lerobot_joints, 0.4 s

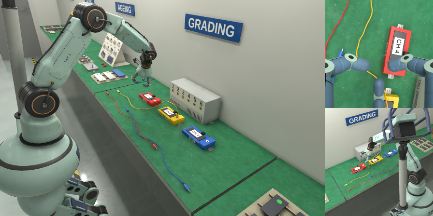R joints -9 28 92 34 49 4, 526 200 170, 6 46 -89, 96 -27 -8, 31, tips 0 -24 132, 20 12 133, -20 12 133. Torso joints 256. Base. Camera -28 -858 686, 48 72 -50, 84 -55 2
{"j1.pos": -9.2, "j2.pos": 27.9, "j3.pos": 91.7, "j4.pos": 34.0, "j5.pos": 48.9, "j6.pos": 3.9, "grip.pos": 22, "thumb_x.pos": 0.0, "thumb_y.pos": -23.9, "thumb_z.pos": 132.3, "index_x.pos": 20.4, "index_y.pos": 11.7, "index_z.pos": 132.5, "middle_x.pos": -20.3, "middle_y.pos": 11.7, "middle_z.pos": 132.6, "t1.pos": 255.6, "forward.pos": 0.0, "left.pos": 0.0, "turn_left.pos": 0.0}

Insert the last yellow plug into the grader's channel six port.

{"j1.pos": -19.2, "j2.pos": 29.7, "j3.pos": 92.8, "j4.pos": 36.2, "j5.pos": 42.7, "j6.pos": 42.6, "grip.pos": 22, "thumb_x.pos": 0.0, "thumb_y.pos": -23.6, "thumb_z.pos": 132.9, "index_x.pos": 20.9, "index_y.pos": 12.2, "index_z.pos": 133.1, "middle_x.pos": -20.9, "middle_y.pos": 12.0, "middle_z.pos": 133.1, "t1.pos": 255.6, "forward.pos": -0.2, "left.pos": 0.1, "turn_left.pos": 0.0}
